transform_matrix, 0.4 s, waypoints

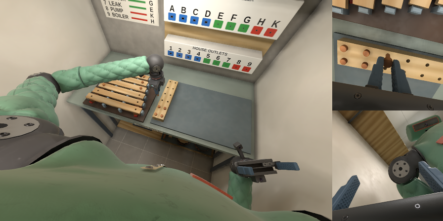R 270 -245 1220, -19 5 98, -39 91 -12, 110. L 615 241 991, 0 0 -100, 100 -1 0, 16. Base. Camera 123 23 1631, 50 16 -85, 31 -95 0
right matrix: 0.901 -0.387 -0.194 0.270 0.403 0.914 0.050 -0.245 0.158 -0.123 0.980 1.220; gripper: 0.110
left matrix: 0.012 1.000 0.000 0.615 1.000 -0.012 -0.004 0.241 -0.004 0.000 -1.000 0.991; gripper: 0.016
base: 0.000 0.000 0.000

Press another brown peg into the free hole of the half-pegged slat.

right matrix: 0.901 -0.387 -0.195 0.270 0.403 0.914 0.050 -0.245 0.159 -0.123 0.980 1.220
left matrix: 0.011 1.000 -0.002 0.602 1.000 -0.011 -0.002 0.366 -0.002 -0.002 -1.000 0.981; gripper: 0.000
base: 0.000 0.000 -0.001
